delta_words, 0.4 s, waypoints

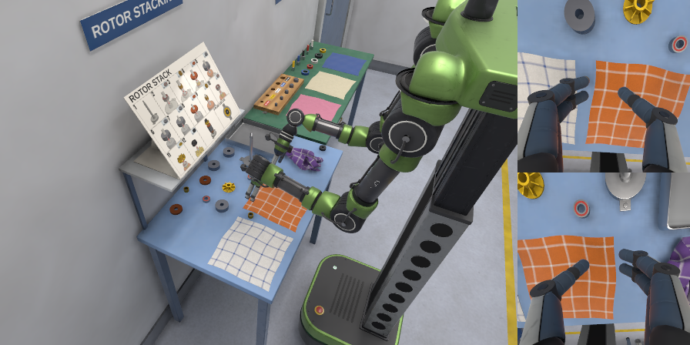R 99 1049 1134, -20 98 9, 43 0 90, 42, tips 0 -30 145, 12 30 146, -12 30 146. L 7 1049 954, -20 98 9, 43 0 90, 42, tips 0 29 145, 12 -29 146, -12 -29 146. Base. Camera 1153, 2 70 71, 100 -2 0

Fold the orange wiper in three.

R left 26 down 80 tipnear 6 tipright 11 close 1t500500500i500499500m500499500 L left 20 down 81 away 27 tipnear 5 tipright 11 close 1t500501500i500501500m500501500 B500500500
